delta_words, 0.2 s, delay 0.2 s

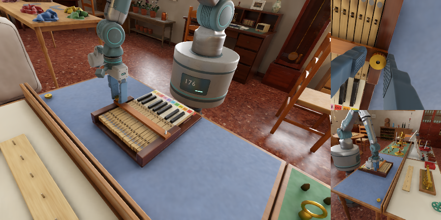R -169 396 591, -1 100 0, -74 0 67, 36. Base. Camera 1196, 6 60 80, 100 -10 0

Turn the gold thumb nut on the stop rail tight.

R left 7 near 5 ccw 28 B500500500
